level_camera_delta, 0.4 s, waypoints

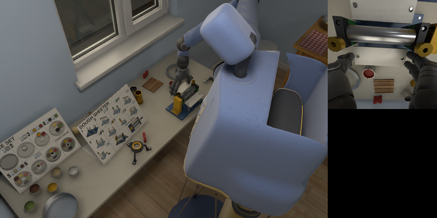R 120 1406 1362, -1 100 0, -67 0 -74, 139, tips 0 -87 176, 15 75 177, -15 74 177. Base. Camera 1523, 0 77 64, 100 0 0

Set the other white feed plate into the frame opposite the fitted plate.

R500509500500500500485t500509503i500494501m500493501
